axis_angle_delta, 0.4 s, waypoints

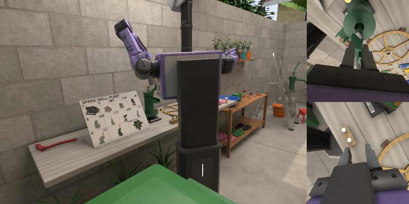R 381 -57 959, -11 49 -87, 98 21 0, 36. L 449 148 1103, -6 -14 -99, 93 -36 0, 20. Base. Camera -929 364 1282, 96 -16 -23, -17 -98 -5

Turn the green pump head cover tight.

right position: 0.0 0.0 0.0
left position: 1.5 -4.2 0.4; rotation: 0.95 -0.32 0.00 7.4; gripper: 0.0
base: 0.0 0.0 0.0
